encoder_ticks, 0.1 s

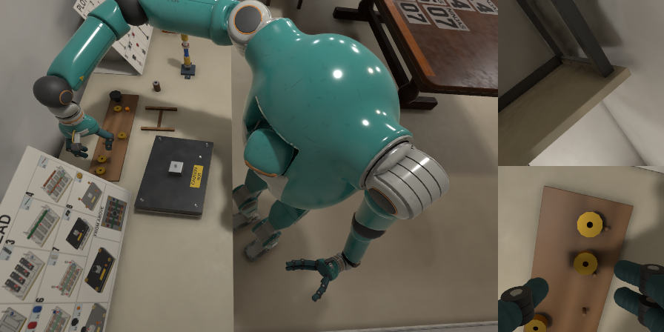R joints 72 70 -69 90 -93 77 -129, 500 -338 846, 0 0 -100, 97 -26 0, 50, tips 0 -34 145, 12 33 147, -12 33 147. L joints -11 4 36 25 -42 103 -107, 102 323 610, 97 -19 14, 7 81 58, 126, tips 0 75 145, 12 -74 147, -12 -74 147. Torso joints 469. Base. Camera 398 233 1544, -35 -36 -86, -84 53 12
2870,2844,1262,3072,986,2923,579,50,0,-34,145,12,33,147,-12,33,147,1919,2097,2455,2335,1573,3225,830,126,0,75,145,12,-74,147,-12,-74,147,469,0,0,2048

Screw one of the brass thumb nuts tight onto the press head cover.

2859,2831,1256,3052,975,2906,516,51,0,-34,146,12,34,147,-12,34,147,1919,2097,2455,2334,1573,3226,830,126,0,75,145,12,-74,147,-12,-74,147,469,0,0,2048
